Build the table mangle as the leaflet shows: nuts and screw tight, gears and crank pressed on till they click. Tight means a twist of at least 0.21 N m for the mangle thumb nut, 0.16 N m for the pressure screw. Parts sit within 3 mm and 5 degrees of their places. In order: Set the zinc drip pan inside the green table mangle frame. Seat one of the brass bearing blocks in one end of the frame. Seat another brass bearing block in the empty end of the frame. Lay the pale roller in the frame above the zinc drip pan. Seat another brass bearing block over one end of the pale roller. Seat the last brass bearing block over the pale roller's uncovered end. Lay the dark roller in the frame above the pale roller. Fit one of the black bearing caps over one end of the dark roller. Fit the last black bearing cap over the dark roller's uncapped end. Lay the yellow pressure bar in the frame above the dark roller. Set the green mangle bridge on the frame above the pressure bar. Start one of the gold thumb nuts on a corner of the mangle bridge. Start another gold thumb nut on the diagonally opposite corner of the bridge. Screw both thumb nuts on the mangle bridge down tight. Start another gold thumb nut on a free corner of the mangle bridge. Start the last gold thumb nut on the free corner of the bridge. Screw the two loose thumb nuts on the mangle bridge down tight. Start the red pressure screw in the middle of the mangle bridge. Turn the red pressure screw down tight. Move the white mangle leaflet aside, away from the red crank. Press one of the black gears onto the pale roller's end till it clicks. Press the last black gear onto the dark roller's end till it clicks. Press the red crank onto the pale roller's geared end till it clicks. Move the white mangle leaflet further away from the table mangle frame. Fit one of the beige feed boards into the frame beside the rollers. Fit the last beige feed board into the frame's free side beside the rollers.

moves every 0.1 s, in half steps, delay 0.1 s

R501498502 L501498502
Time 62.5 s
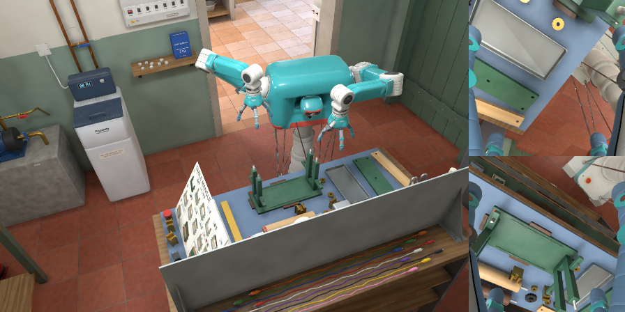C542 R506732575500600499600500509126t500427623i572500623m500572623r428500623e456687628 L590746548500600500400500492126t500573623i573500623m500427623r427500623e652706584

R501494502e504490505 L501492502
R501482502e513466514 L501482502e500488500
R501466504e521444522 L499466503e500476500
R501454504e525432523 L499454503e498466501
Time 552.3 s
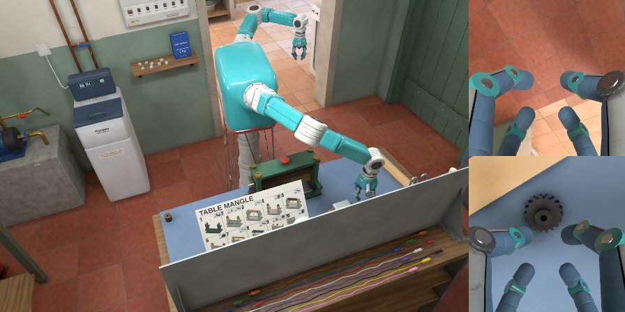C542 R614790500500600500452500588037t500475623i525500623m500525623r475500623e554699505 L579753748499600500418500443036t500524623i524500623m500475623r476500623e517698785

R501550496
R502562493
R502558495
R499550498
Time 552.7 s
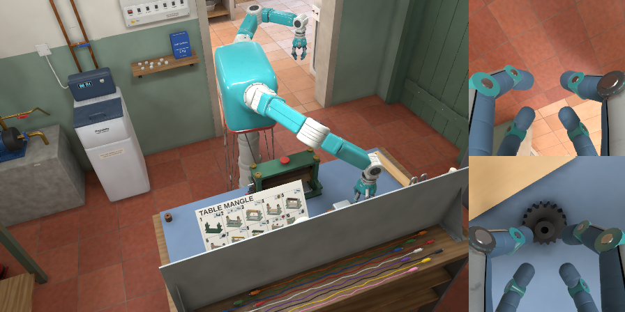C542 R615799499500600500452500588037t500475623i525500623m500525623r475500623e557704506 L579753748499600500418500443036t500524623i524500623m500475623r476500623e517698785

R498540501
R500522500500500500500
hold
R498498501
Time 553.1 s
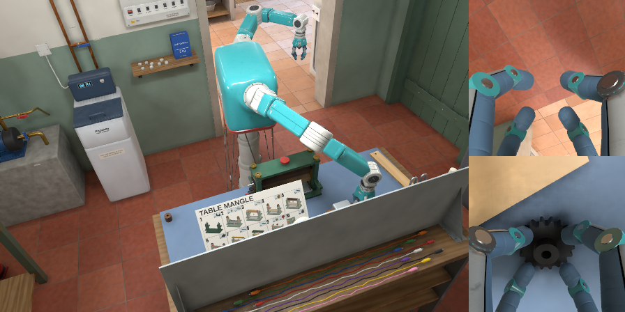C542 R615808499500600500452500588037t500475623i525500623m500525623r475500623e560710508 L579753748499600500418500443036t500524623i524500623m500475623r476500623e517698785

Rt500503500i496500500m500496500r503500500
Rt500511500i488500500m500488500r511500500
Ri488500500m500488500
Rt500510500i492500500m500489500r511500500
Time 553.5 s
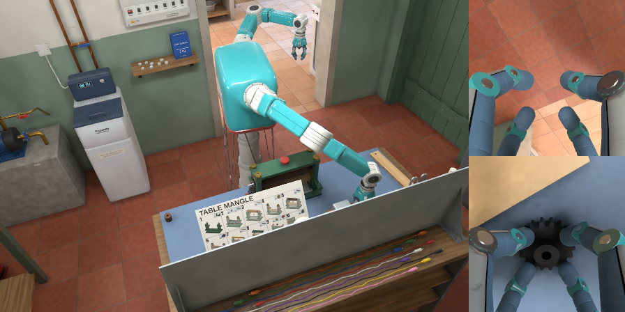C542 R615808499500600500452500588034t500476623i524500623m500524623r476500623e560710508 L579753748499600500418500443036t500524623i524500623m500475623r476500623e517698785

Rt500504499i492500497m500493497r507500498
Rt500508495i485500492m500486492r513500493
Rt500514490i477500485m500478485r520500486
Rt500515490m500478485r521500486
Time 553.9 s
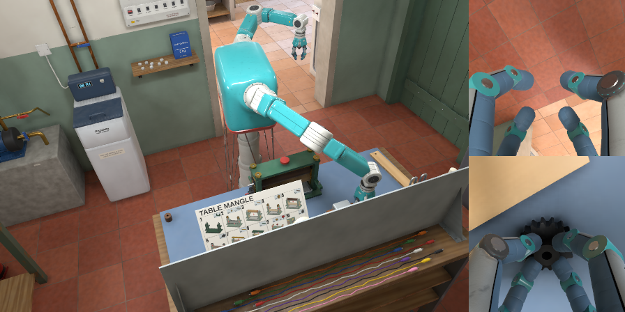C542 R615808499500600500452500588017t500485623i515500624m500515624r485500623e560710508 L579753748499600500418500443036t500524623i524500623m500475623r476500623e517698785

Rm500479486r520500487
Rt500514492m500479487r519500488
hold
hold
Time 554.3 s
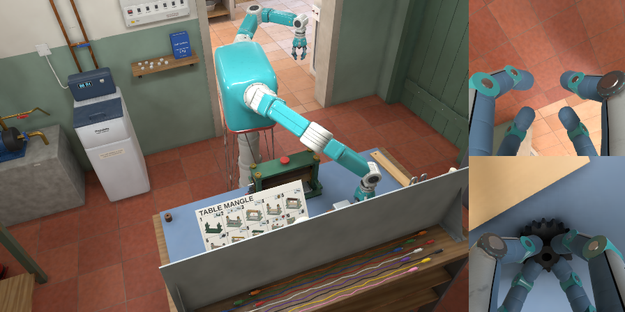C542 R615808499500600500452500588014t500486622i514500622m500514622r486500622e560710508 L579753748499600500418500443036t500524623i524500623m500475623r476500623e517698785

hold
hold
hold
hold
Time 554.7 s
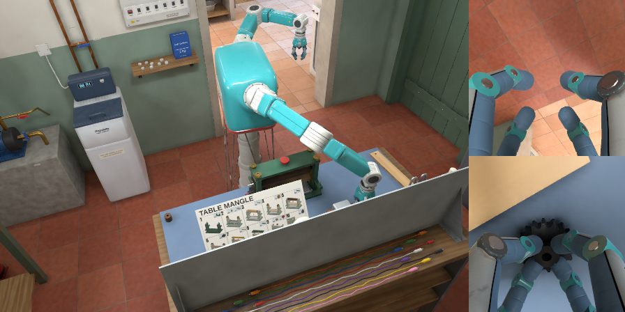C542 R615808499500600500452500588014t500486622i514500622m500514622r486500622e560710508 L579753748499600500418500443036t500524623i524500623m500475623r476500623e517698785

R500468506502504499500
R499442515506512498500
R499436540515536495500
R496442567527562493500
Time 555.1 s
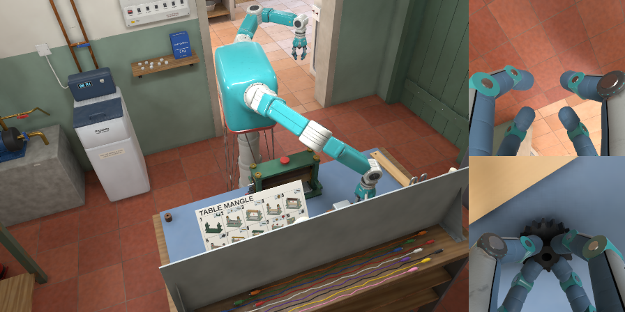C542 R615803501501600502456499590014t500486622i514500622m500514622r486500622e558706507 L579753748499600500418499443036t500524623i524500623m500475623r476500623e517698785

R497448582534574494500
R498450585537576498500
R499452587541576503500e474470492
R497452588545576508500
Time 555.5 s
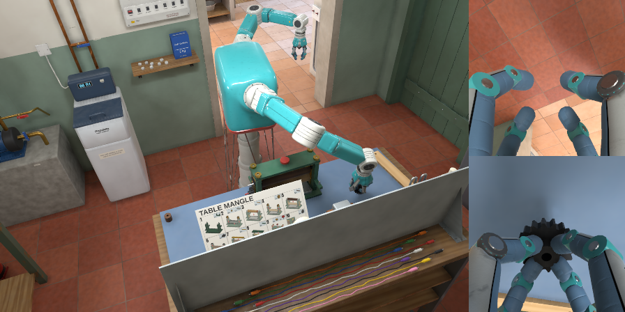C542 R615792518512597522503477597014t500486622i514500622m500514622r486500622e551699503 L579753748499600500418499443036t500524623i524500623m500475623r476500623e517698785

R497452588546572511500
R496454586548570517500
R498454585550568521500
R499454587553564524500
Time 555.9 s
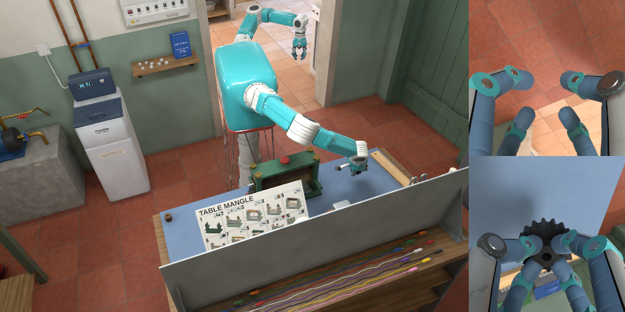C542 R615782537524586545554450568014t500486622i514500622m500514622r486500622e546695502 L579753748499600500418500443036t500524623i524500623m500475623r476500623e517698785

R497452588554560528500
R497454588555556531500
R497454588559554535500
R497454588562550538500
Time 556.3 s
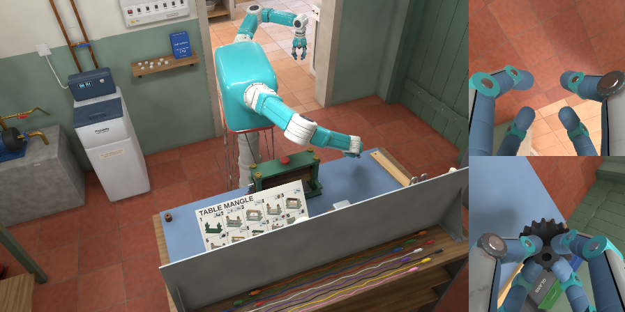C542 R616773557534569564584447514014t500486622i514500622m500514622r486500622e544694501 L579753748499600500418499443036t500524623i524500623m500475623r476500623e517698785

R499452587563544540500
R499452587564540543500
R499452587565536545500
R501452587567532546500i479499487r519499488
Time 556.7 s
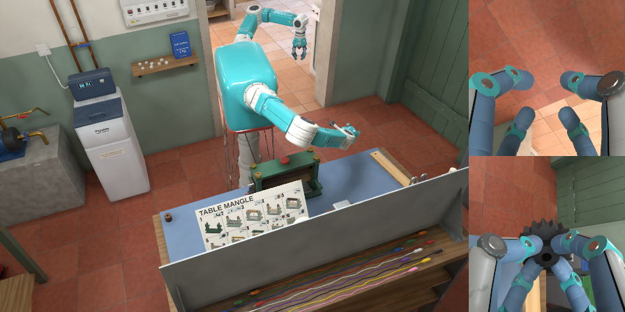C542 R616763576541547578591479464014t500486622i514500622m500514622r486500622e546697501 L579753748499600500418499443036t500524623i524500623m500475623r476500623e517698785

R501452587568526548500i479499487m500480488r519499489
R500452585568522550500i479499487r519499489e527562510
R501452582567516551500i479499487r519499489
R501456576563512548500i479499487r519499489
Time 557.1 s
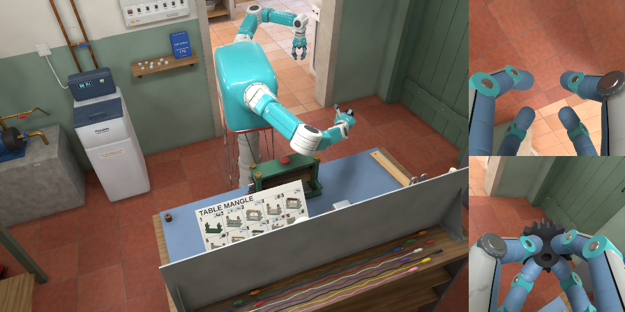C542 R616754596546522586580533449014t500486622i514500622m500514622r486500621e550708502 L579753748499600500418500443036t500524623i524500623m500475623r476500623e517698785

R500464561551506537500i479499487r519499489
R500474542537502527500i479499487r519499489
R499484522520502514500i479499487r519499489
R498494507i479499487r519499489
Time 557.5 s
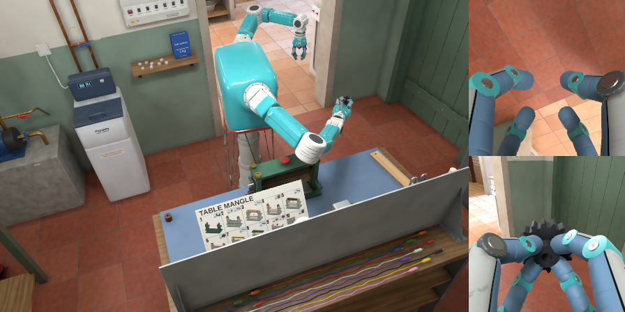C542 R616746610547502588562571466014t500486622i514500622m500514622r486500621e555721506 L579753748499600500418499443036t500524623i524500623m500475623r476500623e517698785

Ri479498487r519498489
Ri479498487r519498489
Ri479498487r519498489
Ri479498487r519498489
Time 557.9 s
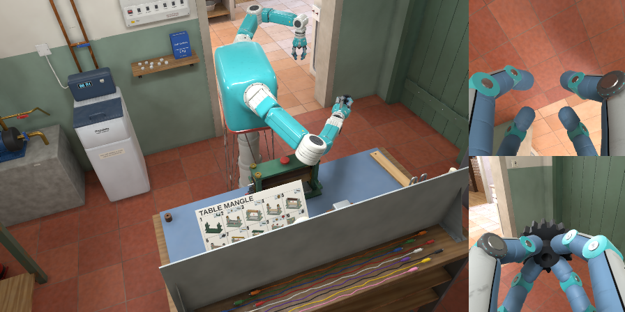C542 R616746611548500588560573467014t500486622i514500622m500514622r486500621e555723506 L579753748499600500418500443036t500524623i524500623m500475623r476500623e517698785

R499496498i479498487r519498489 L497498499 B500501505
Ri479498487r519498489 B500501519
Ri479498487r519498489 B499501538
R497496503500498500500i479498487r519498489 B499502551
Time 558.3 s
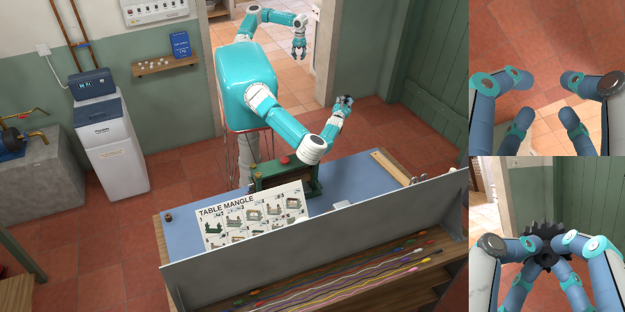C542 R617746612546500589561573468014t500486622i514500622m500514622r486500621e558723507 L578753749499600500419499442036t500524623i524500623m500475623r476500623e515698785

Ri479498487r519498489 L496498501 B499503550
Ri479498487r519498489 B499505538
Ri479498487r519498489 B498506519
R499498496i479498487r519498489 L499496498 B494507505
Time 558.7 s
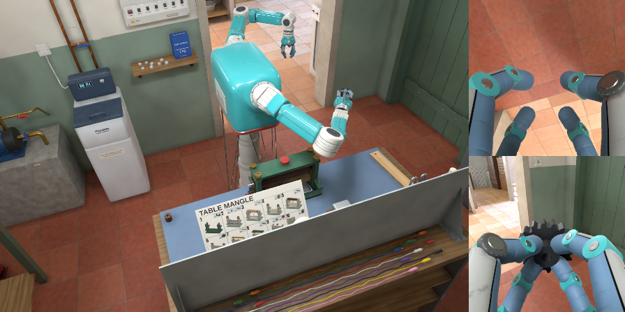C542 R620746627534500594564573477014t500486622i514500622m500514622r486500621e575722515 L563753758499600500427499431036t500524623i524500623m500475623r476500623e495698785

Ri479498487r519498489 L499496496 B485507501
R492494496i479498487r519498489 L495494498 B475507503
Ri479498487r519498489 B465505512
Ri479498487r519498489 B457504518
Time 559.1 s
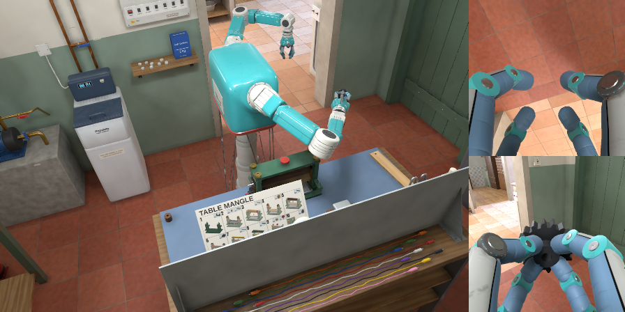C542 R614746623536500593564573475014t500486622i514500622m500514622r486500621e566722512 L560753754499600500425499433036t500524623i524500623m500475623r476500623e493698784

Ri479498487r519498489 B449503518
Ri479498487r519498489 B442502518
Ri479498487r519498489 B438501518
Ri479498487r519498489 B434500516
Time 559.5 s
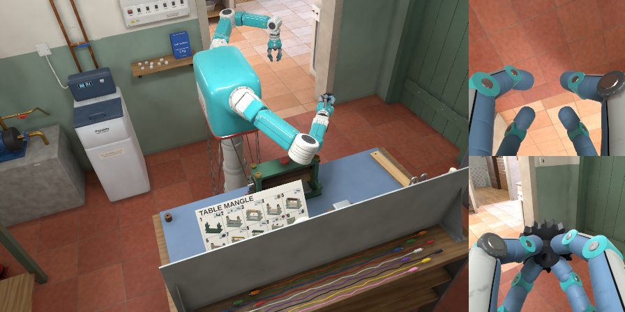C542 R593746617536500593564573475014t500486622i514500622m500514622r486500621e545722506 L539753749499600500426499433036t500524623i524500623m500475623r476500623e472698778

Ri479498487r519498489 B432500514
Ri479498487r519498489 B432500513
Ri479498487r519498489 B434499512
Ri479498487r519498489 B437498512
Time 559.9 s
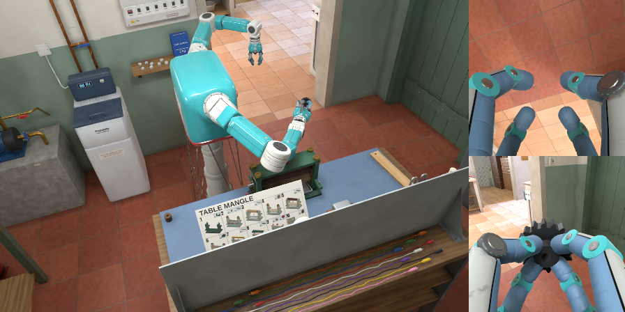C542 R565746609535500594564573476014t500486622i514500622m500514622r486500621e518722498 L510752741499600500426500433036t500524623i524500623m500475623r476500623e444698770

Ri479498487r519498489 B442498511
Ri479498487r519498489 B448498508
Ri479498487r519498489 B456498507
Ri479498487r519498489 B465498507
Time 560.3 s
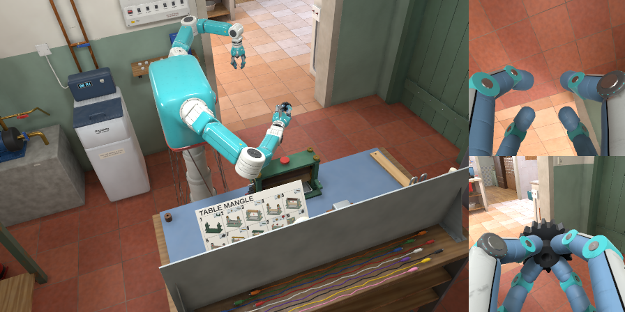C542 R541746603535500594564573476014t500486622i514500622m500514622r486500621e495722491 L485752734500600500426500432036t500524623i524500623m500475623r476500623e419698762

Ri479497487r519497489 B475498506
Ri479497487r519497489 B485498504
Ri479497487r519497489 B495498501
Ri479497487m501480488r519497489 B500498494
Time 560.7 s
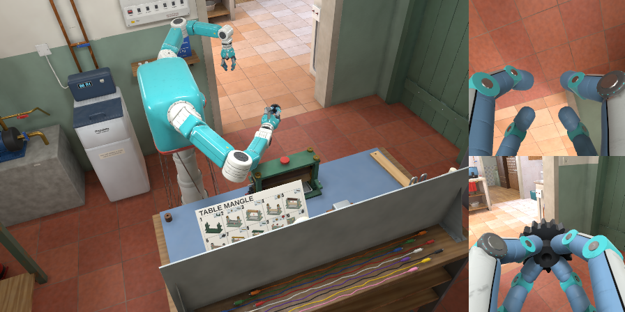C542 R530746601534500594565573477014t500486622i514500622m500514622r486500621e485722489 L473752731500600500427500432036t500524623i524500623m500475623r476500623e406698759

Ri479497487m501480488r519497489 B500498484
Ri479497487m501480488r519497489 B500498470
R492496496i479497487m501480488r519497489 L495496498 B500497459
R496496495502502499500i479497487m501480488r519497489 L499496496 B500496452
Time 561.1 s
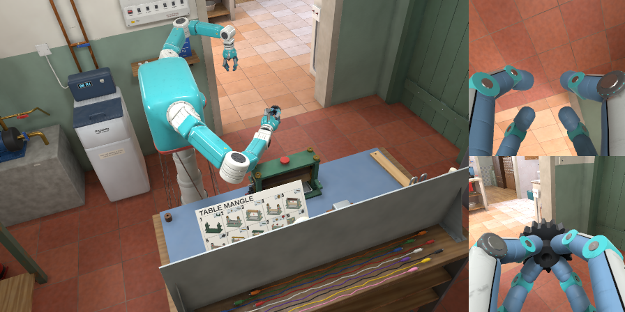C542 R530746597537500593563573474014t500486622i514500622m500514622r486500621e480722486 L478753729499600500425499434036t500524623i524500623m500475623r476500623e411698759

Ri479497487m501480488r519497489 B499495444
Ri479497487m501480488r519497489 L504500499 B499494437
Ri479497487m501480488r519497489 B499493432
Ri479497487m501480488r519497489 B499491428
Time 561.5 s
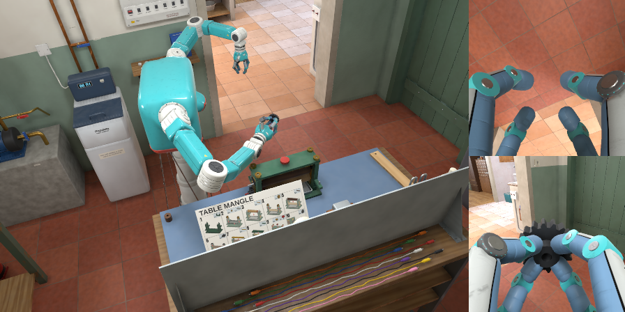C542 R525746579552500585559573465014t500486622i514500622m500514622r486500621e459722478 L494753718499600500415499447036t500524623i524500623m500475623r476500623e434698758

Ri479497487m501480488r519497489 B499489423
R499498498i479497487m501480488r519497489 B499487419
Ri479497487m501480488r519497489 L499496498 B500485418
Ri479497487m501480488r519497489 B501482417
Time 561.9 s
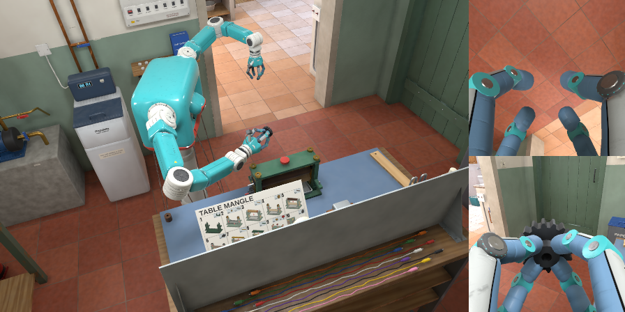C542 R514746556569500572550573453014t500486622i514500622m500514622r486500621e428722471 L514753698499600500406499466036t500524623i524500623m500475623r476500623e464698751

Ri479497487m501480488r519497489 B502480418
Ri479497487m501480488r519497489 B502478422
R500498500i479497487m501480488r519497489 B502476430
Ri479497487m501480488r519497489 B502473437
